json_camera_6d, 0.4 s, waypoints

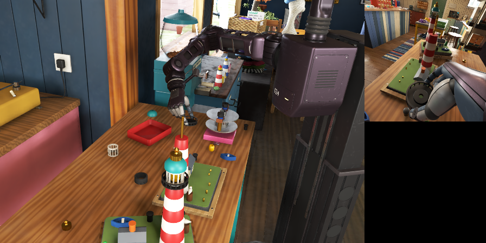R 23 -7 1153, 42 87 24, -32 39 -86, 35, tips 13 6 105, 13 69 105, 5 37 54, -9 34 48, -18 34 44. Base. Camera 652, 5 -90 -44
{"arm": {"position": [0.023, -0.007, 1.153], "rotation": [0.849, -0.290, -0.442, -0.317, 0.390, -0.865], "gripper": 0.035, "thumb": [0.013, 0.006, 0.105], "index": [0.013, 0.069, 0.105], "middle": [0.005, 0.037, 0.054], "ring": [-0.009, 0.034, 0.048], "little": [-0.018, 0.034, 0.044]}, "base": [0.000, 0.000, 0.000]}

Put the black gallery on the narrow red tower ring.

{"arm": {"position": [0.006, -0.049, 1.007], "rotation": [0.762, -0.217, -0.610, -0.521, 0.354, -0.777], "gripper": 0.020, "thumb": [0.014, 0.022, 0.104], "index": [0.014, 0.053, 0.103], "middle": [0.005, 0.037, 0.054], "ring": [-0.009, 0.034, 0.048], "little": [-0.017, 0.034, 0.043]}, "base": [0.000, 0.000, 0.000]}
